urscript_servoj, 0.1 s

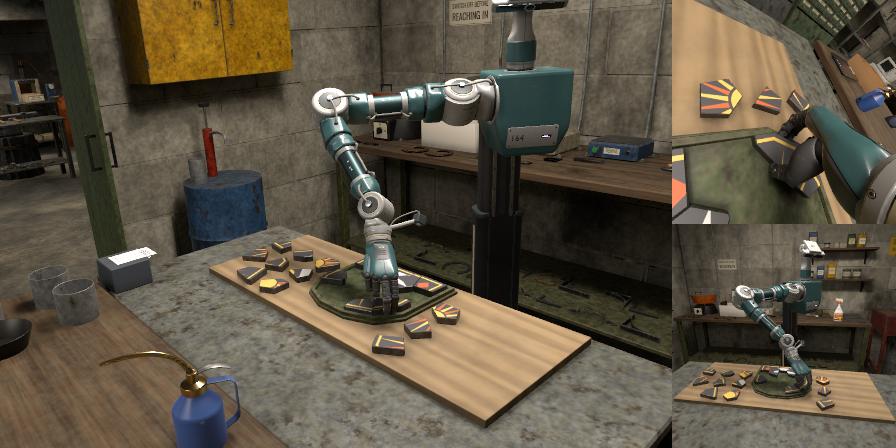R joints 54 93 -96 113 29 -24 64, 397 -410 50, 0 -1 -100, 100 -2 0, 41, tips 15 16 125, 23 71 126, 6 74 125, -10 43 56, -22 42 51. Torso joints 774. Base. Camera 1536 -539 636, -95 2 -32, 4 100 -6
servoj([0.9447, 1.6246, -1.6720, 1.9673, 0.5000, -0.4115, 1.1090])
rq_move(146)
set_thumb([0.015, 0.016, 0.125])
set_index([0.023, 0.071, 0.126])
set_middle([0.006, 0.074, 0.125])
set_ring([-0.010, 0.043, 0.056])
set_little([-0.022, 0.042, 0.051])
set_torso([0.774])
set_base([0.000, 0.000, 0.0000])

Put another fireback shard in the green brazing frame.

servoj([0.9443, 1.6257, -1.6722, 1.9688, 0.4978, -0.4118, 1.1111])
rq_move(181)
set_thumb([0.015, 0.021, 0.124])
set_index([0.023, 0.069, 0.125])
set_middle([0.006, 0.071, 0.125])
set_base([0.000, 0.000, 0.0002])
